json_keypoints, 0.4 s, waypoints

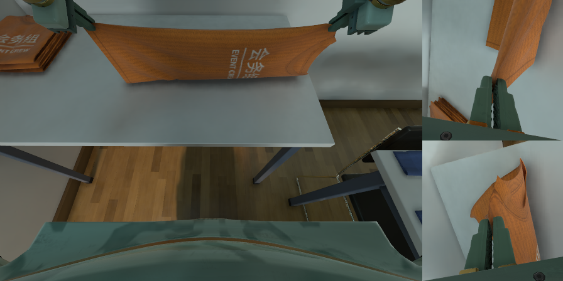R 622 -313 238, 61 0 -79, -79 -1 -61, 4. L 629 311 237, 60 1 -80, -80 0 -60, 5. Base. Head 0 63. Camera 173 0 472, 45 0 -89, 0 -100 0
{"right": {"points": [548.9, -313.3, 332.7, 631.6, -313.2, 244.9, 612.3, -313.4, 230.1]}, "left": {"points": [556.2, 310.6, 332.2, 618.8, 311.4, 229.1, 638.5, 311.3, 244.0]}, "base": [0.0, 0.0, 0.000], "head": [-0.001, 1.098]}

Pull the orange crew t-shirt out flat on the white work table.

{"right": {"points": [451.7, -313.5, 223.4, 522.8, -313.0, 125.8, 500.2, -313.1, 112.8]}, "left": {"points": [457.4, 310.2, 223.4, 504.7, 311.1, 112.4, 527.5, 311.0, 125.2]}, "base": [0.1, 0.0, 0.000]}
